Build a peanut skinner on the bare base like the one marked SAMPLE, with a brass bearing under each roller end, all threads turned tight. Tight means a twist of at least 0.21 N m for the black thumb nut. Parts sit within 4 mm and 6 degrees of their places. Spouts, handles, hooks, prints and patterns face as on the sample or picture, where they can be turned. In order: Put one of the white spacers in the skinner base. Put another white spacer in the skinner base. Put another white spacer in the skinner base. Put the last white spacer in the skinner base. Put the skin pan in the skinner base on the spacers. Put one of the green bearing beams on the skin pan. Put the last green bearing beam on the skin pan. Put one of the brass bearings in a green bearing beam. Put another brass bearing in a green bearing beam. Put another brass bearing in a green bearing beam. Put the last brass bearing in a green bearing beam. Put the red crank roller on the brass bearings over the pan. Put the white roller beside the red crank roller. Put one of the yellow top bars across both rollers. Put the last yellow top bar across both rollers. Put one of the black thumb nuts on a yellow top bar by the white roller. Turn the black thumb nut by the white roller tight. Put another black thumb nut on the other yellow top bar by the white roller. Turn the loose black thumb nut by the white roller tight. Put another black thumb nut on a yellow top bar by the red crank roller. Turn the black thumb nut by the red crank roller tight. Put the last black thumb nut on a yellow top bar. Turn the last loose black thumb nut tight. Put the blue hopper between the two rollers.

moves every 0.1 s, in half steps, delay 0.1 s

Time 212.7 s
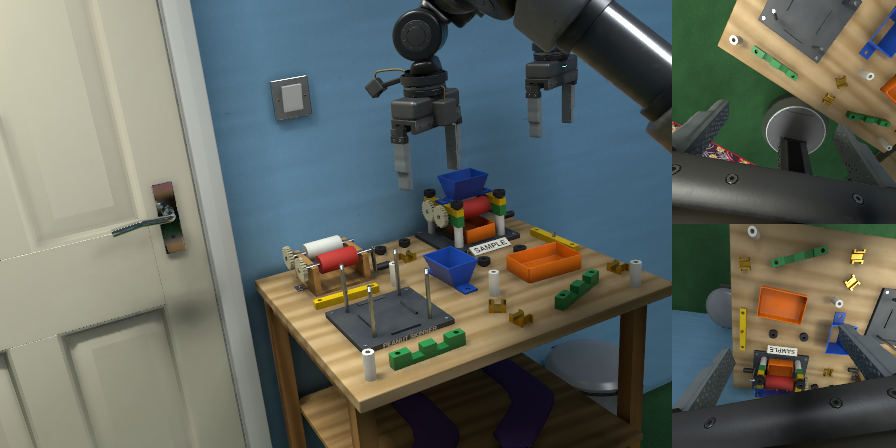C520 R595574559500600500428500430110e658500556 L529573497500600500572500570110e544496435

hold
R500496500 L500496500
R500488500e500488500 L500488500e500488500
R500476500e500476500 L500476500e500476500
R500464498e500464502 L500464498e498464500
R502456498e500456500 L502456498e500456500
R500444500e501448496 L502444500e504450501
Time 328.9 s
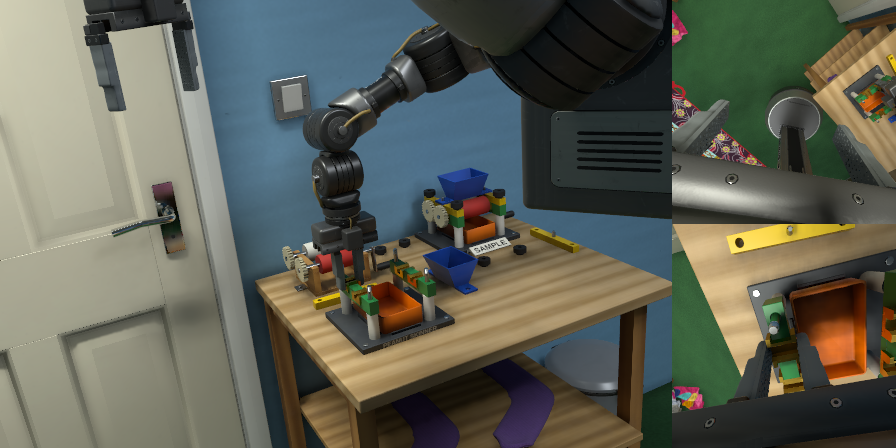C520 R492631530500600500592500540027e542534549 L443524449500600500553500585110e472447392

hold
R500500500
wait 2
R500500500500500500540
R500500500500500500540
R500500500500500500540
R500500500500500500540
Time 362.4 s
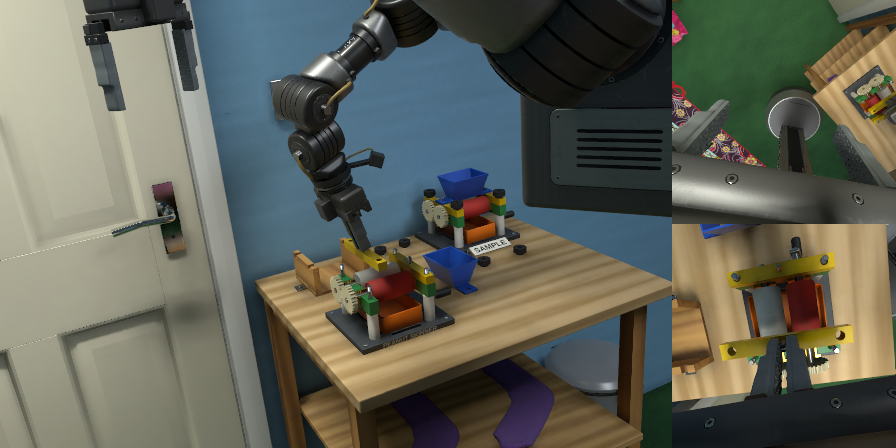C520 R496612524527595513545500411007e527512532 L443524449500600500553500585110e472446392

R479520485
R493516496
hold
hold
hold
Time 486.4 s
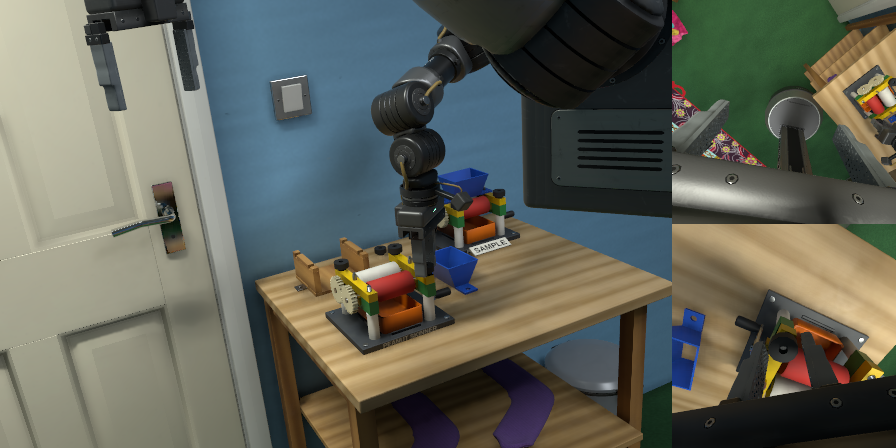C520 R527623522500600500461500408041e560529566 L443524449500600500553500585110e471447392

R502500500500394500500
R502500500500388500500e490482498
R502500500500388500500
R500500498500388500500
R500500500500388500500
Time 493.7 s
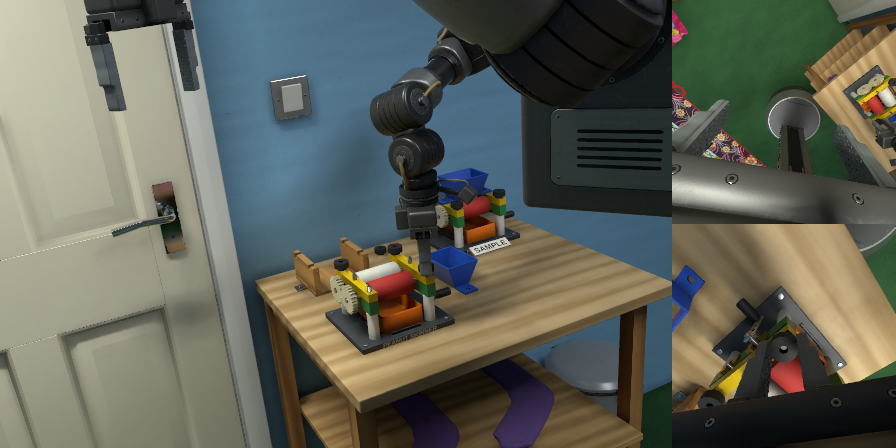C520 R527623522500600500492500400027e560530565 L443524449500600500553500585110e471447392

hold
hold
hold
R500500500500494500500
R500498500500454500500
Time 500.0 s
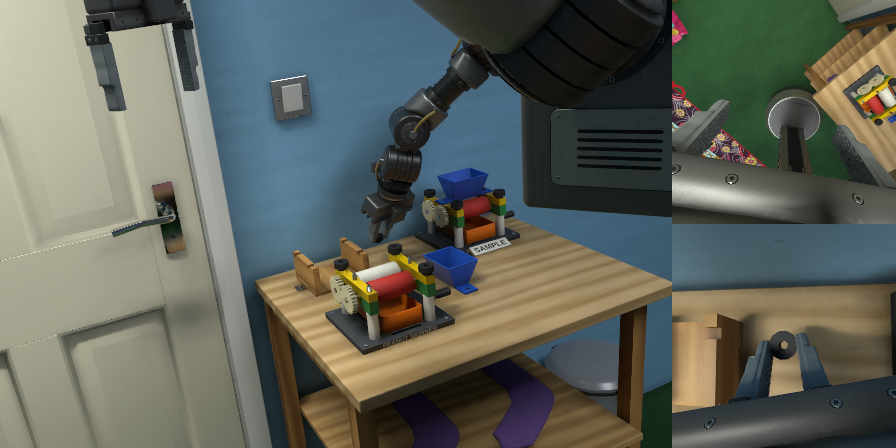C520 R508633597468587536575500566026e575530573 L443524449500600500553500585110e471447392

R488458410500458500500
R487462407498458500500
R489464408498460500500e522484511
R487466405498460500500
R490468404500460500500
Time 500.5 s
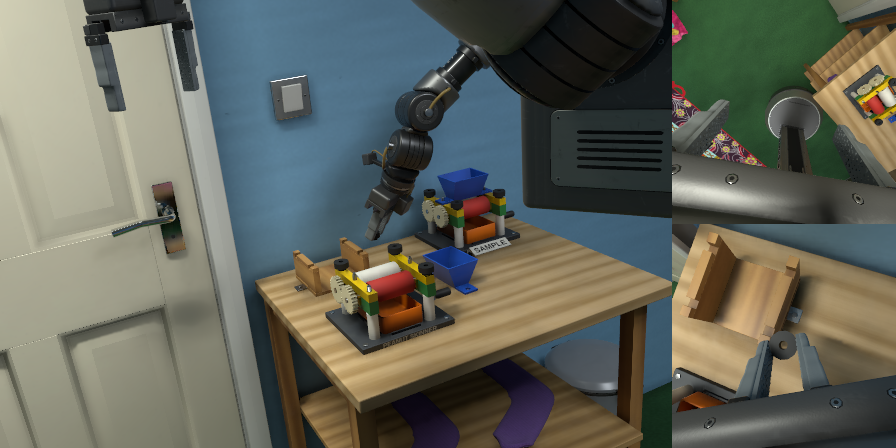C520 R506625576459588524551500586026e581523577 L443524449500600500553500585110e471447392

R487470405500460500500
R490474404500460500500
R490476404498460500500
R490478402498460500500
R490480402498458500500e475486493
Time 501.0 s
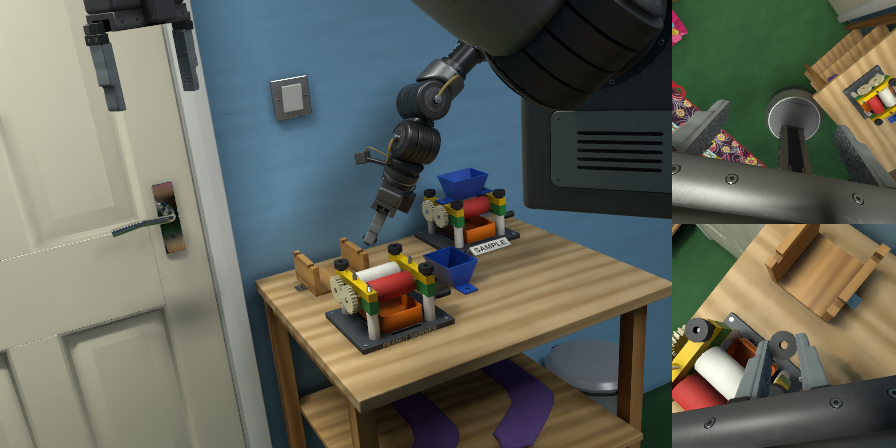C520 R503618553453588509519500598026e578520576 L443524449500600500553500585110e471447392

R490480400500458500500e468486489
R492482402500460500500e466486489
R492486400500460500500
R492490400498460500500
R490492400498460500500
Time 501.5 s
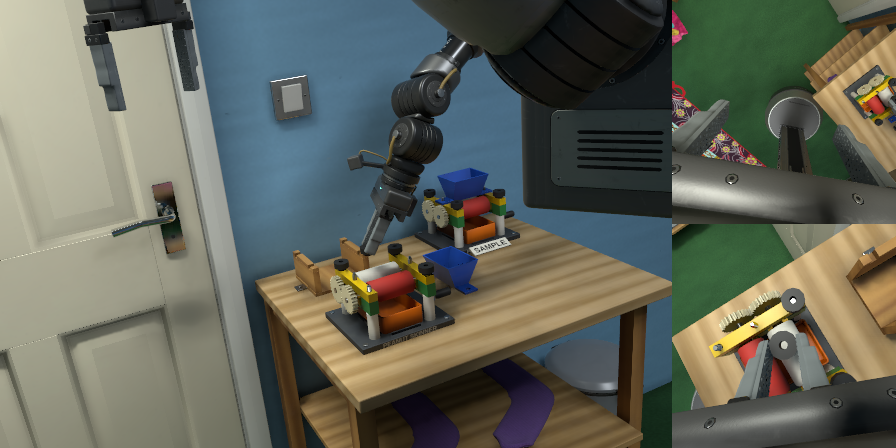C520 R501614528453588492484500599026e570518573 L443524449500600500553500585110e471447392

R493498409500462500500
R495506415500466500500
R497516438500474500500
R497522465498484500500
R499518487500492500500
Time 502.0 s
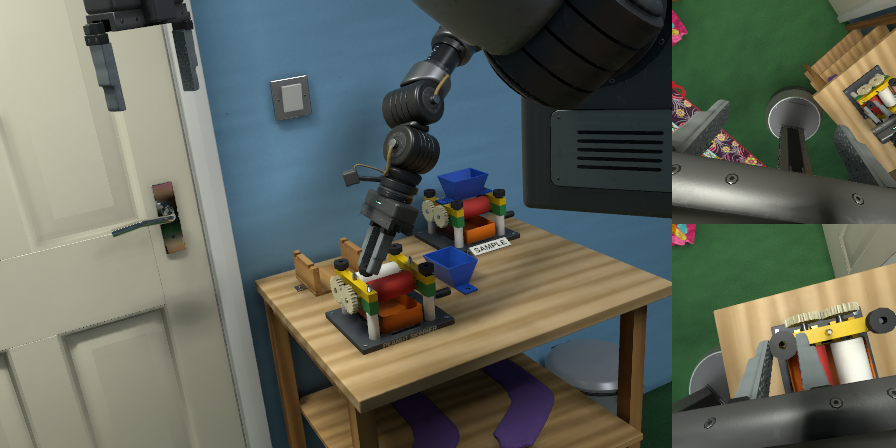C520 R500616511457588480460500591026e561521568 L443524449500600500553500585110e471447392

hold
hold
hold
R500500500
hold
R500504500
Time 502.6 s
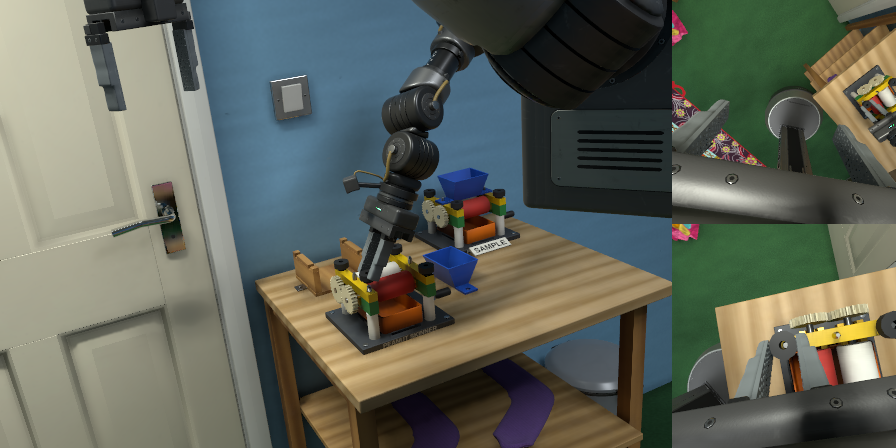C520 R500618510457588480458500591026e561522567 L443524449500600500553500585110e471447392

R500506500
R502510500
R500512500
R500514500
R500512500
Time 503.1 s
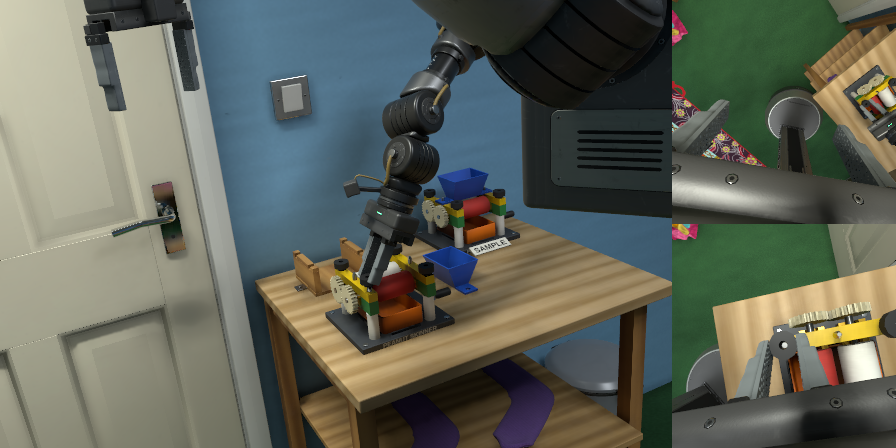C520 R500620510457588480459500591026e561524567 L443524449500600500553500585110e471447392

R502510500
hold
hold
hold
hold
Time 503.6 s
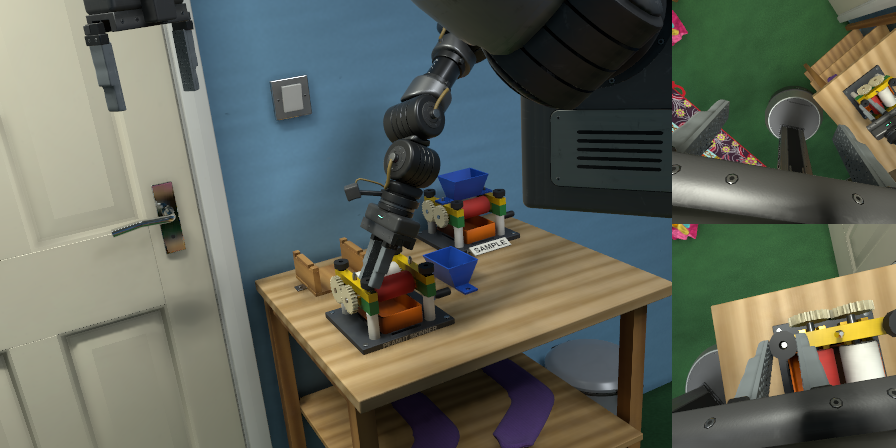C520 R500621510457588480458500591026e561525567 L443524449500600500553500585110e471447392

R500500500498500500515
Re496492499
hold
hold
hold
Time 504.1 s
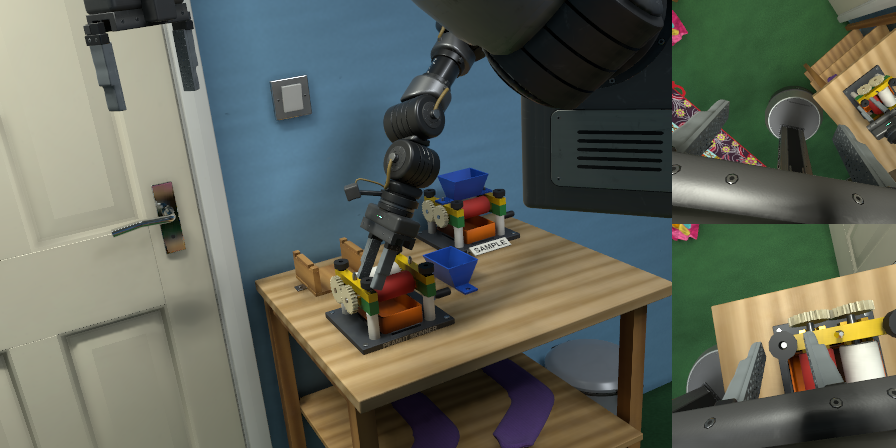C520 R500621510457588479458501591041e561524567 L443524449500600500553500585110e471447392

R500500500
R500500500504500493500
R500502498510500482500
R498500498514500472500
R498502498517500467500
R498502500517500467500
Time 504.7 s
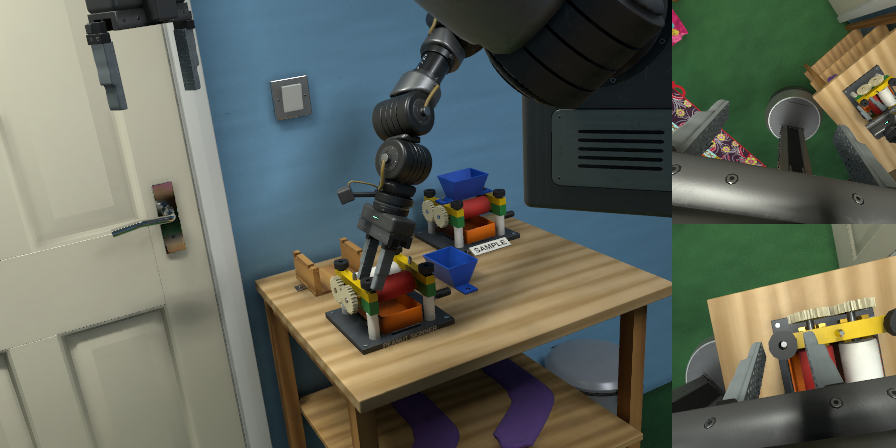C520 R500622510468594485458500591041e550519560 L443524449500600500553500585110e471447392

R500502500515500466500
R502502502515500466500
R502502500515500466500
R500502500514478472500
R500500500509440486500e474496468
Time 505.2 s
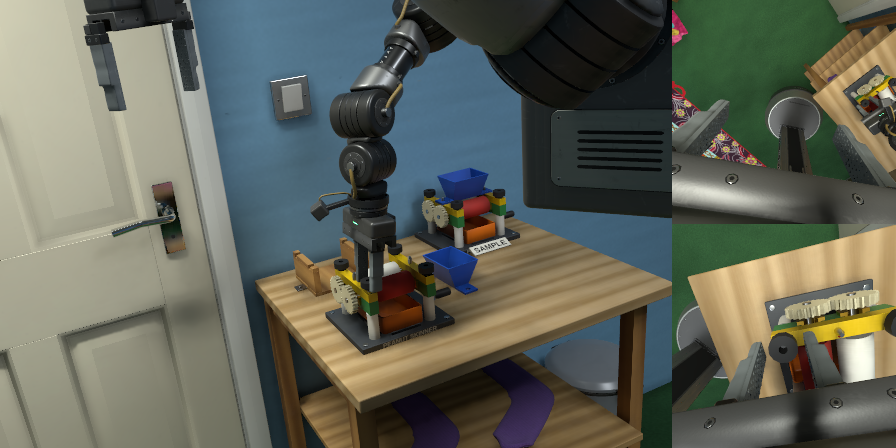C520 R500622510498600499455500589041e535515545 L443524449500600500553500585110e471447392

R500500500503408496500
R502500500500396500500e500502500
R502500502500396500500
R502500500500394500500e504504503
R498498500500394500500
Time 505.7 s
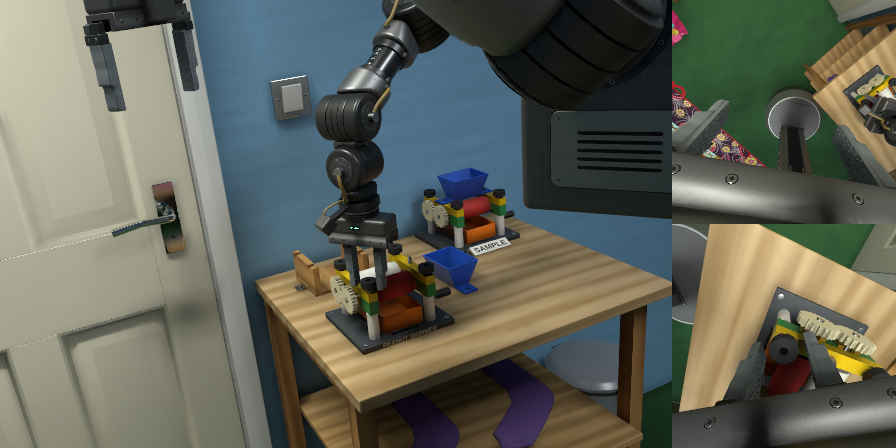C520 R501622510500600500406500535041e534514544 L443524449500600500553500585110e471447392

R498500498500394500500
R498500500500394500500
R502500500500394500500
R502500500500416500500
R502500500500456500500
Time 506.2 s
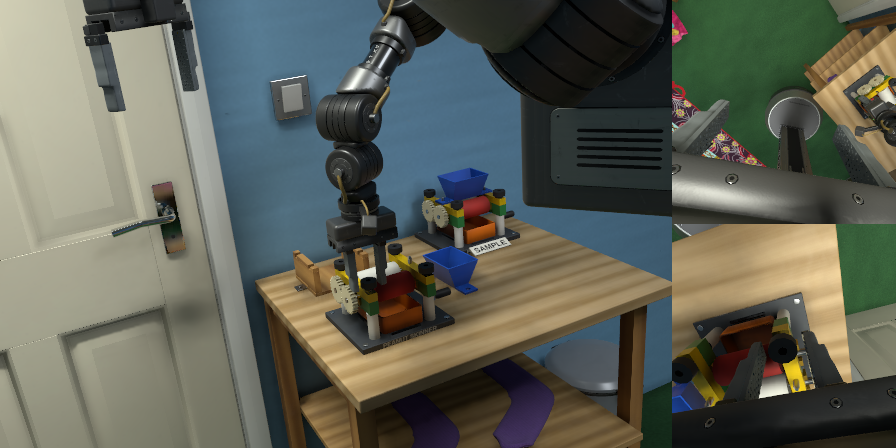C520 R500622510500600500417500444041e532510541 L443524449500600500553500585110e471447392

R500500500500486500500
hold
hold
R500500500500500500477
R500500500500508500500
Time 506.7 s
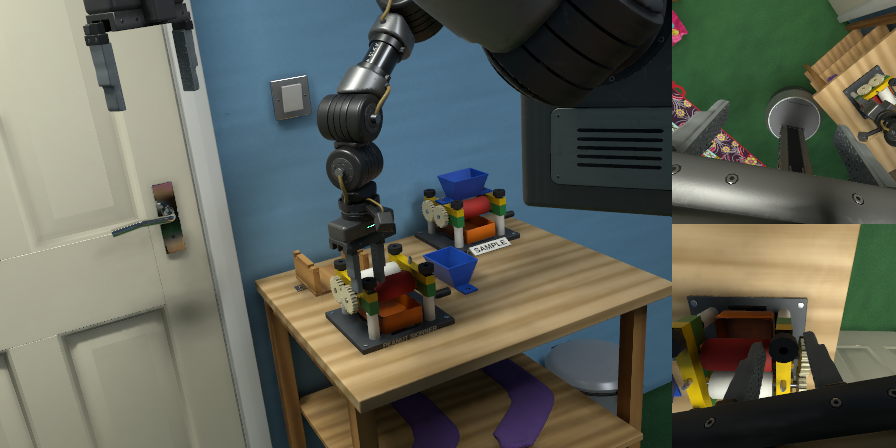C520 R500622510500600500421500438041e532509541 L443524449500600500553500585110e471447392

R500500500500548500500
R500500500500590500500
R500500498500618502500
R500500498500622502500
R500500498500624500500
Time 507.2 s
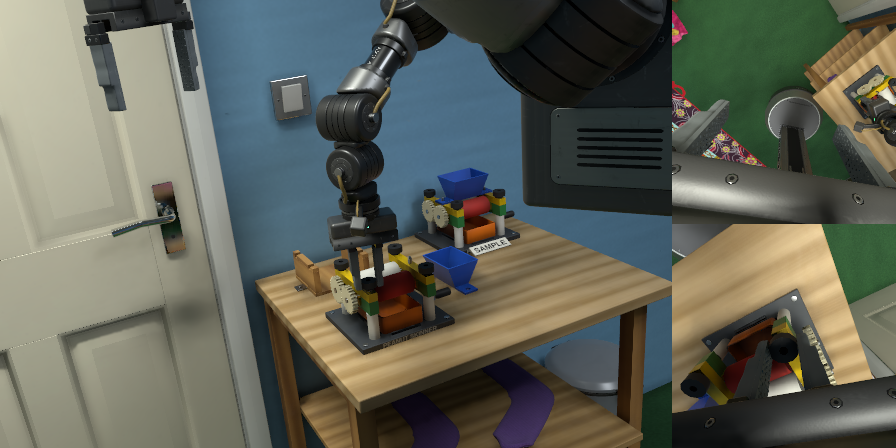C520 R500622510500600500400500504027e534514544 L443524449500600500553500585110e471447392

R498500498500624500500
R498500500500624500500
R498500500500622502500
R498500500500624502500
R498500500500624500500
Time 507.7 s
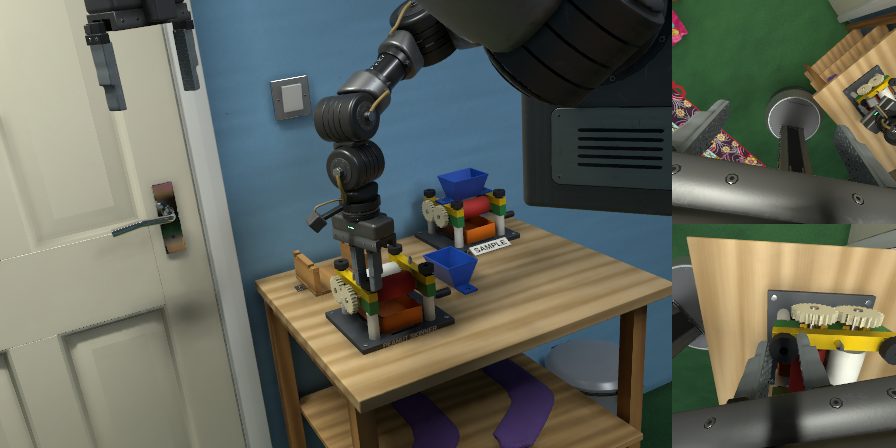C520 R501622510500600500463500593027e538522547 L443524449500600500553500585110e471447392

R498500500500624500500
R498500500500622502500
R498500500500624502500e511524506
R498500500500624500500e504508503
R498500500500622500500e500502500
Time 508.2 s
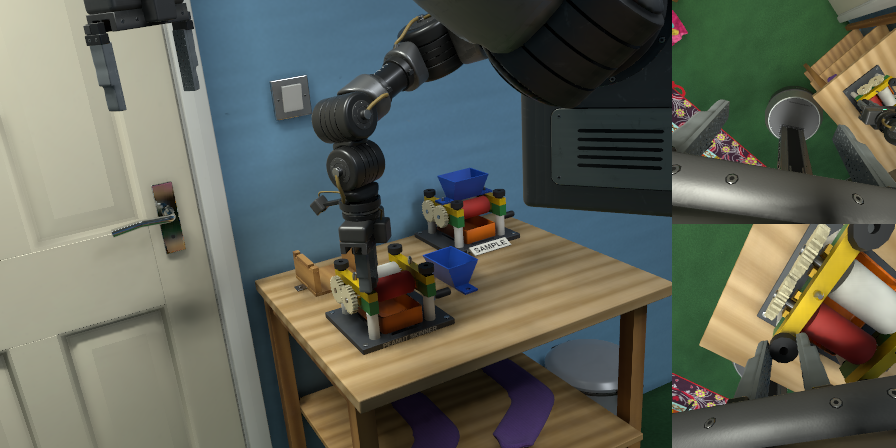C520 R501623510500600500554500584027e540528548 L443524449500600500553500585110e471447392

R498500502500622500500e502506500
R498500502500622500500e500500500
R498500502500624500500e500500500
R498500502502624500500e498494500
R500500502502622500500
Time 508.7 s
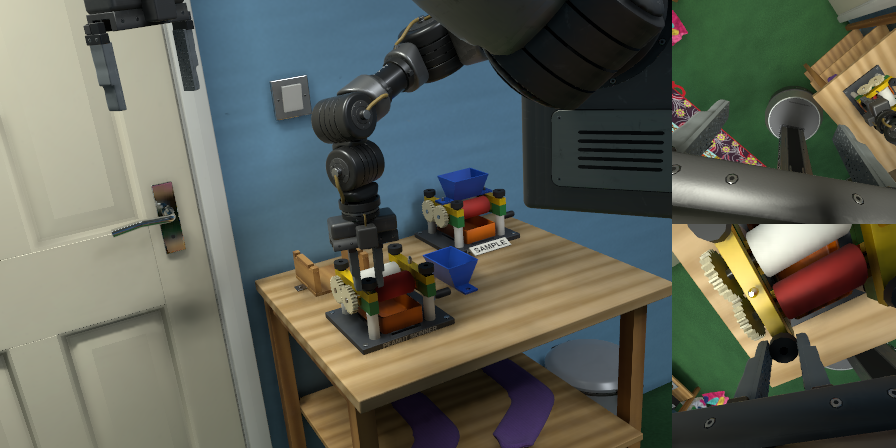C520 R500623510500600500600500496027e540529548 L443524449500600500553500585110e471447392

R500500502500622500500e498496500
R500500502500624500500
R500500502500624500500e498492500
R500500502500624500500e500500500
R500500500500624500500e498494500
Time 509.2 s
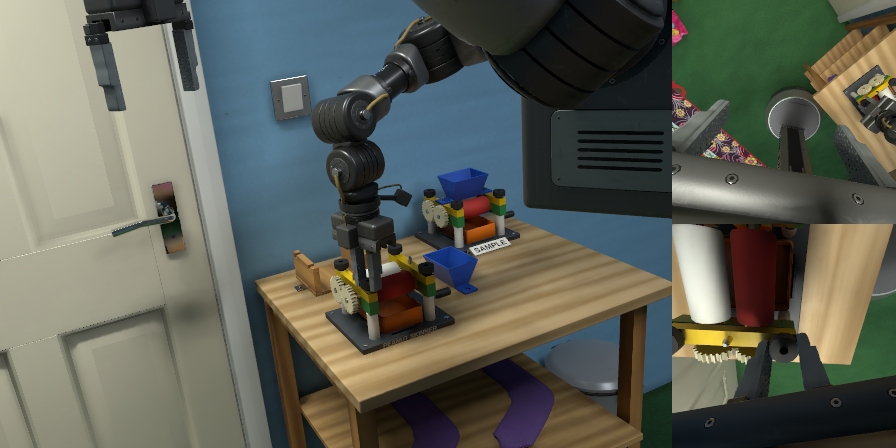C520 R500623510500600500547500412027e540529548 L443524449500600500553500585110e471447392

R500500500500624500500e500500500
R500500500500624500500
R500500500500614500500
R500500500500576500500
R500500500500534500500
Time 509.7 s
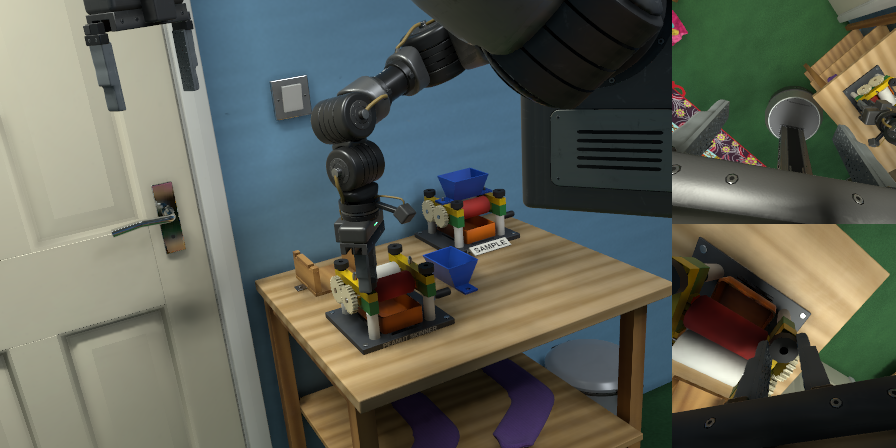C520 R500623510500600500457500410027e541532548 L443524449500600500553500585110e471447392

hold
hold
hold
R500498500500498500514
R500498500500490500500
R500500500500454500500e494484499
